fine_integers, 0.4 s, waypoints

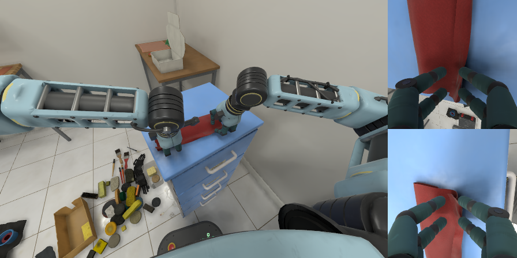R 434 -204 980, 37 6 -93, -91 -16 -37, 17, tips 19 -17 131, 19 16 131, -19 17 131, -19 -17 131. L 404 -4 982, 37 7 -93, -91 -16 -37, 17, tips 19 17 131, 19 -16 131, -19 -16 131, -19 17 131. Base. Head -15 49. Camera 129 -21 1348, 64 -17 -75, -26 -97 0
43448,-20436,98010,-21687,18189,-3509,1730,1867,-1745,13098,1857,1605,13078,-1857,1665,13074,-1857,-1670,13054,40390,-438,98166,-21686,18130,-3465,1727,1855,1708,13118,1857,-1638,13107,-1857,-1601,13084,-1857,1704,13096,0,0,0,-2605,8505

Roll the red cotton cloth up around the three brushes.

42342,-20588,97984,-22437,18841,-2390,1686,1867,-1646,13098,1857,1642,13096,-1857,1565,13074,-1857,-1651,13086,39251,-728,98075,-22515,18818,-2419,1589,1855,1592,13103,1857,-1569,13130,-1857,-1637,13094,-1857,1625,13147,0,18,-1,-2601,8513
